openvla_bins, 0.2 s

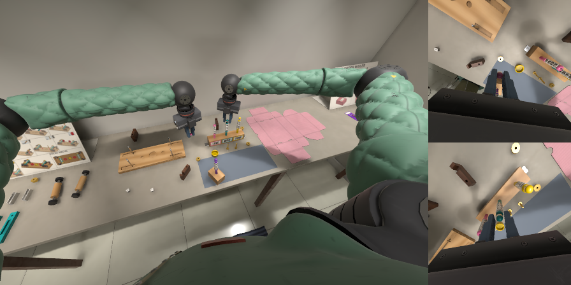R 74 -125 797, 0 65 76, 95 24 -20, 21. L -112 -42 677, 0 65 76, 81 -45 38, 13. Base. Head -17 49. Camera 693, 0 -65 -76

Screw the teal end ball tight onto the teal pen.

128 128 128 128 74 64 48 128 128 128 128 128 128 19 128 128 128 128 128
